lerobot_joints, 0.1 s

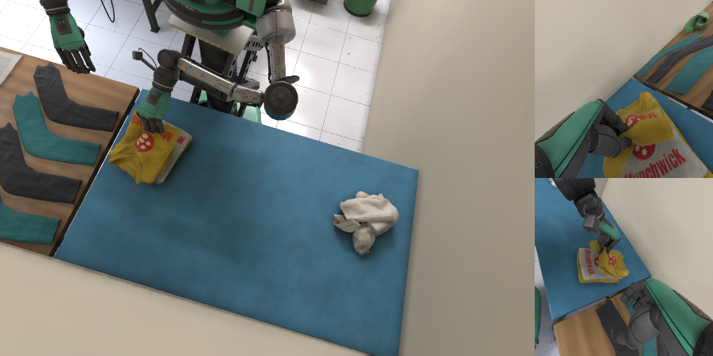R joints 70 92 -60 138 93 -55 2, 370 -213 214, 0 0 -100, 71 70 0, 46, tips 15 16 124, 21 77 125, 4 77 125, -13 77 122, -28 79 109. L joints 72 37 -85 128 20 -91 85, 443 29 131, 21 0 -98, -98 2 -21, 0, tips 13 -37 125, 20 -52 126, 3 -51 126, -13 -47 122, -28 -49 109. Torso joints 267. Base. Camera 773 500 1031, -35 -7 -93, -43 90 9
{"right_j1.pos": 70.2, "right_j2.pos": 92.2, "right_j3.pos": -59.9, "right_j4.pos": 138.1, "right_j5.pos": 92.9, "right_j6.pos": -55.2, "right_j7.pos": 2.1, "right_grip.pos": 47, "right_thumb_x.pos": 15.4, "right_thumb_y.pos": 16.4, "right_thumb_z.pos": 124.4, "right_index_x.pos": 20.7, "right_index_y.pos": 77.3, "right_index_z.pos": 125.1, "right_middle_x.pos": 4.1, "right_middle_y.pos": 76.7, "right_middle_z.pos": 124.9, "right_ring_x.pos": -12.6, "right_ring_y.pos": 77.3, "right_ring_z.pos": 121.9, "right_little_x.pos": -27.5, "right_little_y.pos": 79.5, "right_little_z.pos": 109.0, "left_j1.pos": 71.5, "left_j2.pos": 37.4, "left_j3.pos": -84.7, "left_j4.pos": 128.3, "left_j5.pos": 19.9, "left_j6.pos": -91.2, "left_j7.pos": 85.3, "left_grip.pos": 0, "left_thumb_x.pos": 13.0, "left_thumb_y.pos": -37.2, "left_thumb_z.pos": 124.9, "left_index_x.pos": 20.3, "left_index_y.pos": -51.6, "left_index_z.pos": 125.9, "left_middle_x.pos": 3.1, "left_middle_y.pos": -51.0, "left_middle_z.pos": 126.3, "left_ring_x.pos": -12.6, "left_ring_y.pos": -47.2, "left_ring_z.pos": 121.6, "left_little_x.pos": -28.0, "left_little_y.pos": -48.7, "left_little_z.pos": 109.4, "t1.pos": 266.9, "forward.pos": 0.0, "left.pos": 0.0, "turn_left.pos": 0.0}

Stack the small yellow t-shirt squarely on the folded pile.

{"right_j1.pos": 70.2, "right_j2.pos": 92.2, "right_j3.pos": -59.9, "right_j4.pos": 138.1, "right_j5.pos": 92.9, "right_j6.pos": -55.2, "right_j7.pos": 2.1, "right_grip.pos": 48, "right_thumb_x.pos": 15.4, "right_thumb_y.pos": 16.5, "right_thumb_z.pos": 124.0, "right_index_x.pos": 20.7, "right_index_y.pos": 77.2, "right_index_z.pos": 125.1, "right_middle_x.pos": 4.2, "right_middle_y.pos": 76.8, "right_middle_z.pos": 124.8, "right_ring_x.pos": -12.6, "right_ring_y.pos": 77.2, "right_ring_z.pos": 122.0, "right_little_x.pos": -27.4, "right_little_y.pos": 79.0, "right_little_z.pos": 108.9, "left_j1.pos": 70.1, "left_j2.pos": 37.6, "left_j3.pos": -86.8, "left_j4.pos": 129.4, "left_j5.pos": 15.4, "left_j6.pos": -91.3, "left_j7.pos": 87.0, "left_grip.pos": 0, "left_thumb_x.pos": 19.2, "left_thumb_y.pos": -70.9, "left_thumb_z.pos": 109.2, "left_index_x.pos": 19.3, "left_index_y.pos": -31.5, "left_index_z.pos": 117.3, "left_middle_x.pos": 4.6, "left_middle_y.pos": -41.7, "left_middle_z.pos": 121.1, "left_ring_x.pos": -12.3, "left_ring_y.pos": -47.2, "left_ring_z.pos": 121.5, "left_little_x.pos": -27.7, "left_little_y.pos": -49.5, "left_little_z.pos": 109.4, "t1.pos": 266.9, "forward.pos": 0.0, "left.pos": 0.1, "turn_left.pos": 0.0}
